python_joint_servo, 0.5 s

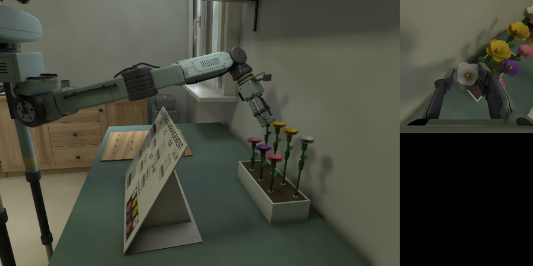R joints 26 105 -90 50 -113 86 67, 994 -109 236, 42 -42 -80, -70 -71 0, 48. Torso joints 613. Base. Camera 566 -929 465, 20 93 -31, 98 -21 2
arm.servo_j([0.454, 1.832, -1.565, 0.865, -1.971, 1.501, 1.178])
arm.gripper.move(0.048)
torso.move(0.613)
base.move(0.000, 0.000, 0.000)

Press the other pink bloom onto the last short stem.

arm.servo_j([0.513, 1.838, -1.534, 0.924, -1.950, 1.494, 1.195])
arm.gripper.move(0.039)
